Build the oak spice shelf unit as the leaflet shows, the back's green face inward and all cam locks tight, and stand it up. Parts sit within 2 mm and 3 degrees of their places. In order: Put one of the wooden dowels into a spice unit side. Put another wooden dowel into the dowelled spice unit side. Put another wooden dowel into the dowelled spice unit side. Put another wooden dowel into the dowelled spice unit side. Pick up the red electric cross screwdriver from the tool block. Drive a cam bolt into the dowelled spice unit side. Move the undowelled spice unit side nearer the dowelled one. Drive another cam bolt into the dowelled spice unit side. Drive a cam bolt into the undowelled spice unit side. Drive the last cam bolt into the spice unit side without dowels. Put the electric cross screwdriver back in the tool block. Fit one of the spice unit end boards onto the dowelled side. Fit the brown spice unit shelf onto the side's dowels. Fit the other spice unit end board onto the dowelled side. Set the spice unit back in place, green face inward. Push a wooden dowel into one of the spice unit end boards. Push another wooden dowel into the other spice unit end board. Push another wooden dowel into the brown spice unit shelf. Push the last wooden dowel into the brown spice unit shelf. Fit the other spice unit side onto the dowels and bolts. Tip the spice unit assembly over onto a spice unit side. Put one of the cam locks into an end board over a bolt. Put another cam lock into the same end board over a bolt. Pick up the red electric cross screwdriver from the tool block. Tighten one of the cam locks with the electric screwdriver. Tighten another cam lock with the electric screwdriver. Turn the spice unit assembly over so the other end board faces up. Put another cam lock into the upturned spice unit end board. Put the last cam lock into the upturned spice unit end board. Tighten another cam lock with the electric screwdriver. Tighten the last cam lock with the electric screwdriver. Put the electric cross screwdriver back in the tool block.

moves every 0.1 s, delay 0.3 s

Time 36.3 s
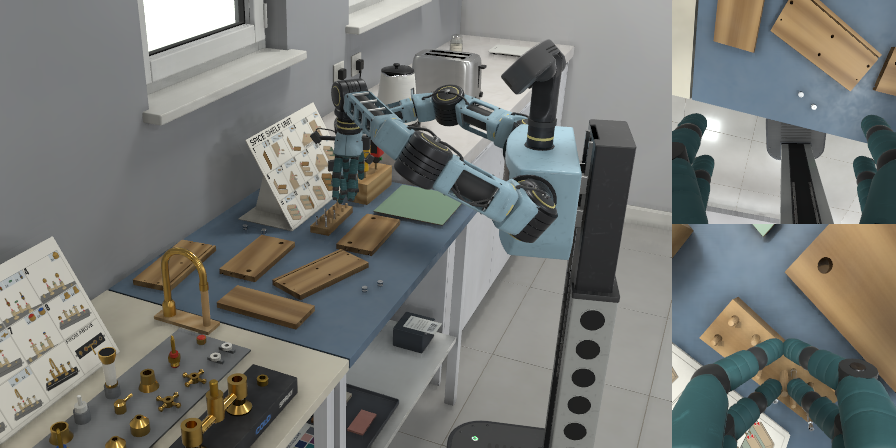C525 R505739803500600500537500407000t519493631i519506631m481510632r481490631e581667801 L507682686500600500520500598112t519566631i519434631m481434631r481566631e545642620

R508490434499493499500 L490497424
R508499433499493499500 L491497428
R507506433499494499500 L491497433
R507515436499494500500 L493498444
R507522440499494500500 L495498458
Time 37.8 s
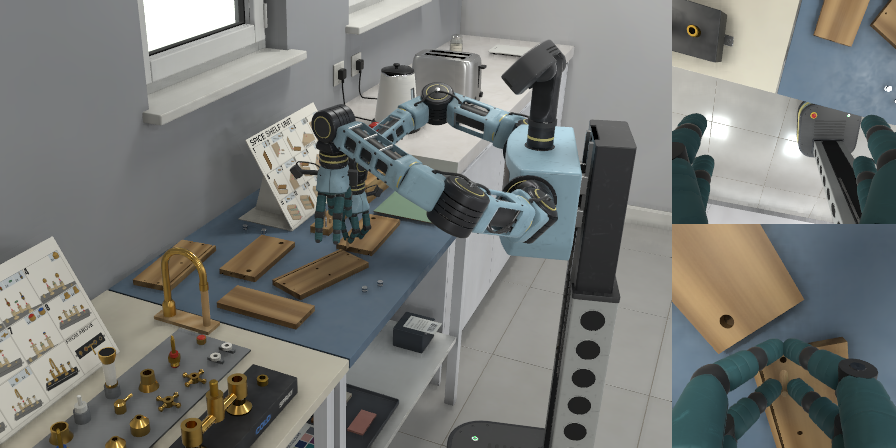C525 R511744745500600500556500417000t519493631i519506631m481510632r481490631e570663787 L499680631500600500520500598112t519566631i519434631m481434631r481566631e558651589

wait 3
R501500501 L502499501
R501500502
hold
R502500501 L502499501
hold
hold
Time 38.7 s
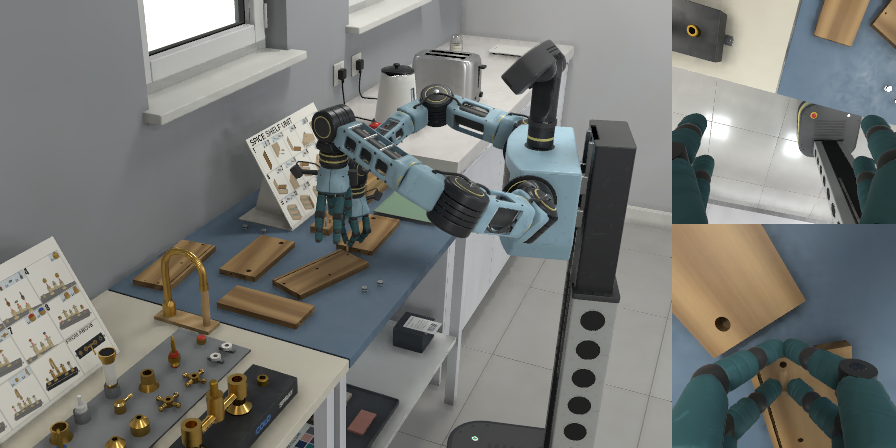C525 R511746745500600500556500417000t519493631i519506631m481510632r481490631e570664787 L499680631500600500520500598112t519566631i519434631m481434631r481566631e558651589

hold
R501503501
R501506501
R501507501
R501507500
R501506500
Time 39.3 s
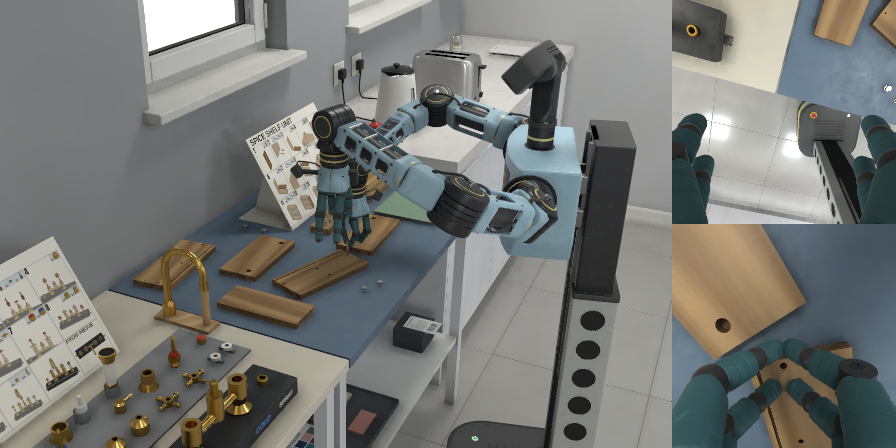C525 R511747745500600500556500417000t519493631i519506631m481510632r481490631e570664787 L499680631500600500520500598112t519566631i519434631m481434631r481566631e558651589

R501506500
hold
hold
hold
Rt500500499i500498499m500495498r500505498
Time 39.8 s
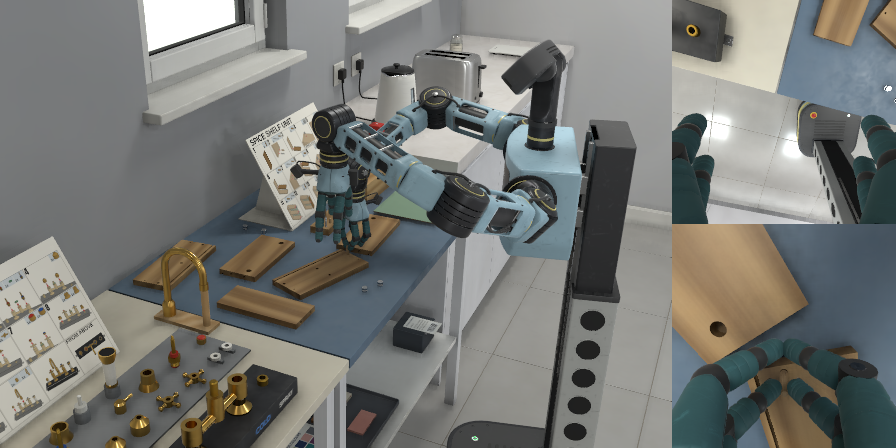C525 R511750745500600500556500417000t519493631i519506631m481510632r481490631e569666787 L499680631500600500520500598112t519566631i519434631m481434631r481566631e558651589

Rt500496500i500503500m500500499r500500499
Rt500492500i500509500m500505499r500495499
Rt500491501i500510501m500507500r500493500
Rm500507500r500493500
Ri500505500m500504500r500496500
hold
